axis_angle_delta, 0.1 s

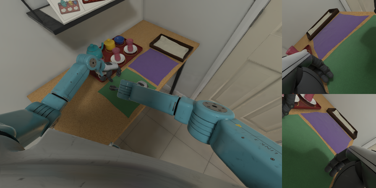R 453 116 30, 0 0 -100, 95 -31 0, 39, tips 15 19 124, 21 74 125, 4 74 125. L 538 295 29, 1 0 -100, -91 41 -1, 39, tips 15 -20 124, 21 -74 125, 4 -74 125. Base. Head 15 58. Camera 115 18 608, 51 14 -85, 26 -97 0

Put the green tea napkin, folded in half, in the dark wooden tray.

right position: -0.3 0.3 -0.9; rotation: 0.76 -0.18 0.63 0.1; gripper: 4.0; thumb: 0.0 0.0 0.0; index: 0.0 0.0 0.0; middle: 0.0 0.0 0.0
left position: -0.3 0.3 -0.8; rotation: 0.67 0.67 -0.32 0.3; gripper: 4.0; thumb: 0.0 0.0 0.0; index: 0.0 0.0 0.0; middle: 0.0 0.0 0.0
base: 0.0 0.0 0.0
